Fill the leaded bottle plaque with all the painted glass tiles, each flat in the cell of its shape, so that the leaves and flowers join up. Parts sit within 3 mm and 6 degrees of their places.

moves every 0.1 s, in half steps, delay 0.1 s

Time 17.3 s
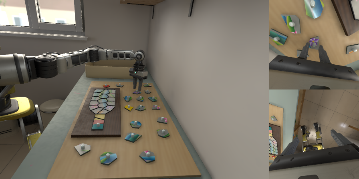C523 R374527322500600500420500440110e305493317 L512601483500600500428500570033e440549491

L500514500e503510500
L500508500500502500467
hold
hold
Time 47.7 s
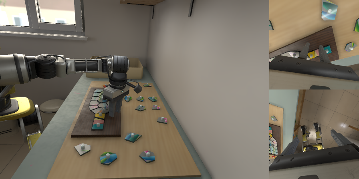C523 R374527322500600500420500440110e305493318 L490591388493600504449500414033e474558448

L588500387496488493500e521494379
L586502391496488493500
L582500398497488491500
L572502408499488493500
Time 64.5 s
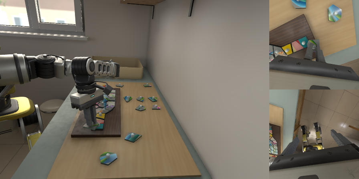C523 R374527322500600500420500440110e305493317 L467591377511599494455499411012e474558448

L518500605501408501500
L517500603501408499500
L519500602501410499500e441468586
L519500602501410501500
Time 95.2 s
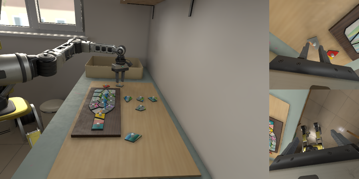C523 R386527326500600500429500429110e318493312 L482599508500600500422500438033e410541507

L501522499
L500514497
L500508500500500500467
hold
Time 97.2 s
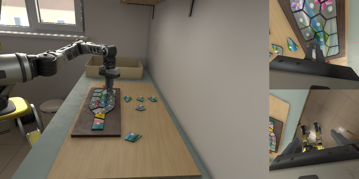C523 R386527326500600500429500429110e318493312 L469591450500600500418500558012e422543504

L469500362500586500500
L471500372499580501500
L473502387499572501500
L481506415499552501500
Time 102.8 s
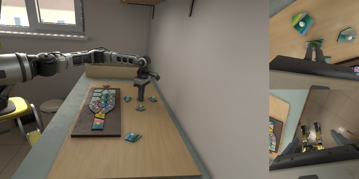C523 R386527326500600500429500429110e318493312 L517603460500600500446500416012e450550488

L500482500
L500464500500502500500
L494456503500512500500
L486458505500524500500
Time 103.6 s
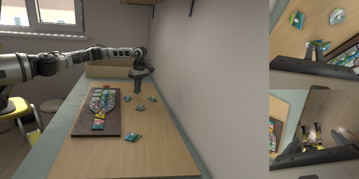C523 R386527326500600500429500429110e318493312 L508591463501600500413501451012e443547494

L443500522499592501500e447488535
L442500520500592500500e449484530
L442500520501592501500e449490528
L443500522501592501500e449492525
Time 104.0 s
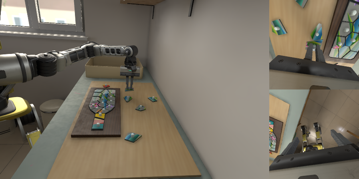C523 R386527326500600500429500429110e318493312 L497591467501600500400501509012e435545499

L443500522499592501500e443494525
L442500520499592501500e442500523
L443500522500592500500
L445500521501592501500
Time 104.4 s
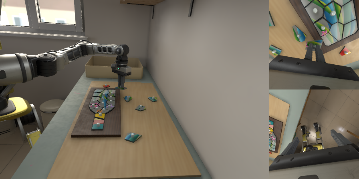C523 R386527326500600500429500429110e318493312 L485591472500600500428501570012e422544504

L446500519501586501500
L453500518500576500500e450510512
L466506514500556500500
L480512508500536500500
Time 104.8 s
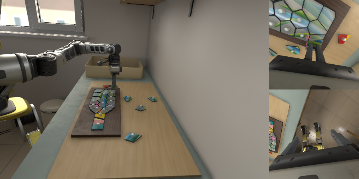C523 R386527326500600500429500429110e318493312 L474591476501600500484500599012e409545508

L491512503501518501500
L497510500
hold
hold
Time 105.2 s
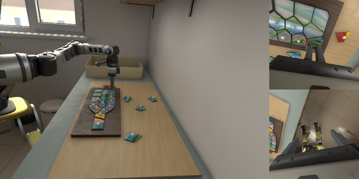C523 R386527326500600500429500429110e318493312 L472594476500600500492500600012e408545508

hold
L499514501
L497528500
L499526499
L499518499
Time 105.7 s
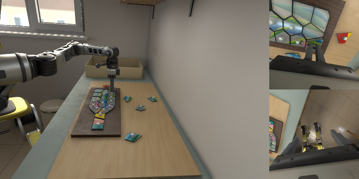C523 R386527326500600500429500429110e318493312 L472598476500600500491500600012e407545508

L499512499
L500506500500500500511
hold
hold
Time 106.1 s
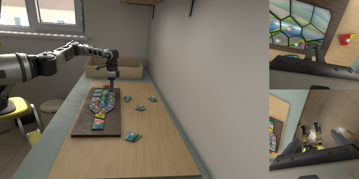C523 R386527326500600500429500429110e318493312 L472599476500600500491500600016e407545508

hold
L500498500
L500488500
L501474499
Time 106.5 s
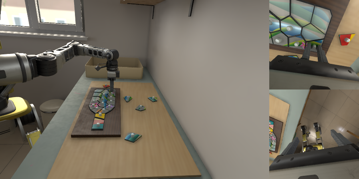C523 R386527326500600500429500429110e318493312 L472599476500600500491500600023e407545508

L513468490499504499500
L529470481499508496511e530506496
L557476464500516492500e561508488
L580480447500522489500e584508480
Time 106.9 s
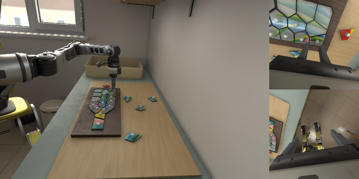C523 R386527326500600500429500429110e318493312 L478592472503600500498500600034e414546507

L590490437500526489500
L587498440499524487500
L566508456499518490500
L541518474499512493500
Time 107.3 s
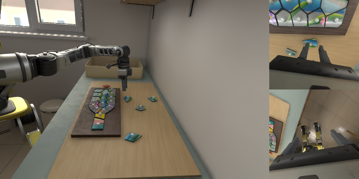C523 R386527326500600500429500429110e318493312 L495591461510599498513500599034e428547502

L519524488
L506524497
L500514500
L499504501500500500500
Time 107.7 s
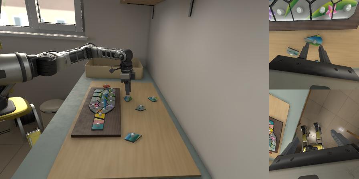C523 R386527326500600500429500429110e318493312 L499596459512599498517500599034e433547500

L500500500
hold
L500502500
L500514500
L499526499
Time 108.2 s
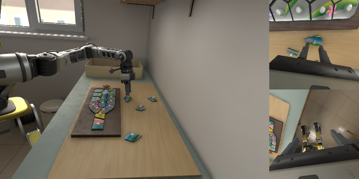C523 R386527326500600500429500429110e318493312 L499597459512599498517500599034e432547501

L499528499
L500522500
L501514501
L500508500500500500467
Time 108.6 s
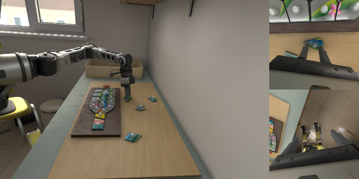C523 R386527326500600500429500429110e318493312 L499602458512599498517500599034e432547501

L500504500
hold
hold
L500498500
L500482500e499508501
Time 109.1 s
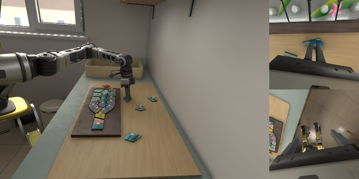C523 R386527326500600500429500429110e318493312 L498602458512599498517500599012e432547501

L499466501
L497456503500490500500
L490456504500474500500
L482466507500452500500
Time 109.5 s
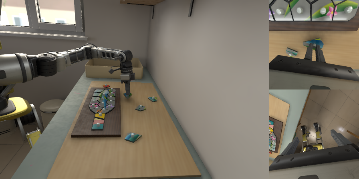C523 R386527326500600500429500429110e318493312 L497594459512599499508500600012e432547501

L474476511500432500500
L470488512500416500500e484496507
L466496514500408500500e484496507
L464500515499404501500e484496507
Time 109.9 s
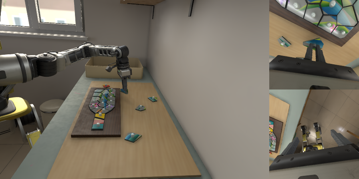C523 R386528326500600500429500429110e318493312 L492591461512599505460500592012e429546502

L463500514499404501500e486494505
L463500514500404500500e486498505
L463500514500404500500
L463500514499404501500
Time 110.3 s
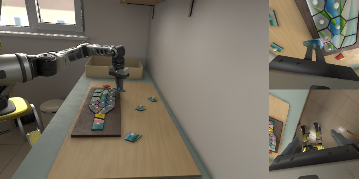C523 R386527326500600500429500429110e318493312 L483591464505599511406500535012e425545504

L463500514499404501500
L463500514501404501500
L463500514501404501500e472470505
L464500512500404500500e469474505
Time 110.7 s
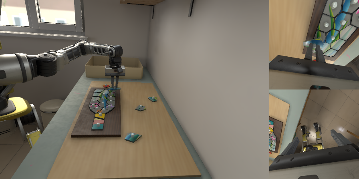C523 R386527326500600500429500429110e318493312 L476591467496599512404500474012e422543504

L464500512500404500500e467484507
L464500512500404500500e465488507
L464500512500406500500e462488507
L466500511500412500500e460488505
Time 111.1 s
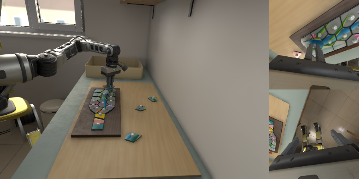C523 R386527326500600500429500429110e318493312 L468591470490599507444500417012e415538505

L470500510500420500500e462488504
L479504507500442500500e472492502
L487510504500464500500
L494514503500482500500
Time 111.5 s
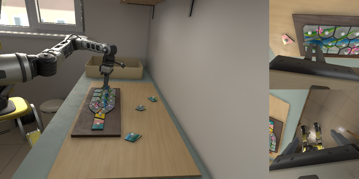C523 R386527326500600500429500429110e318493312 L463591471488599501492500400012e407536506

L499512501
hold
hold
L500500500
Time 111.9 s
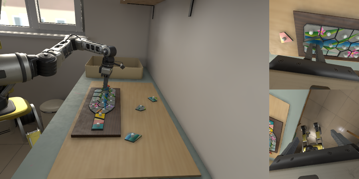C523 R386527326500600500429500429110e318493312 L462594472488599500497500400012e406536506

hold
L500502500
L500512500
L499522499
L499524499
L500518500
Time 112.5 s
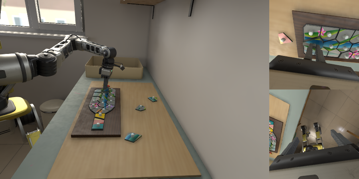C523 R386527326500600500429500429110e318493312 L462597471488599500497500400012e406536506

L500512500
L500506500500500500510
hold
hold
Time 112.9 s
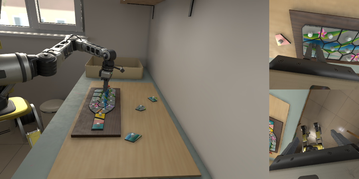C523 R386527326500600500429500429110e318493312 L462599471488599500497500400022e406536506

hold
L500498500
L500488500
L501476499
L511470492500494500500
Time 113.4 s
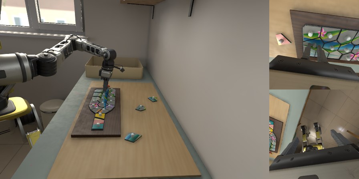C523 R386527326500600500429500429110e318493312 L462596471488599500497500400022e406536506

L524470482500488500511
L547476465500480500500e560504489
L569482450501472501500e586512483
L586492436500464500500e604516472
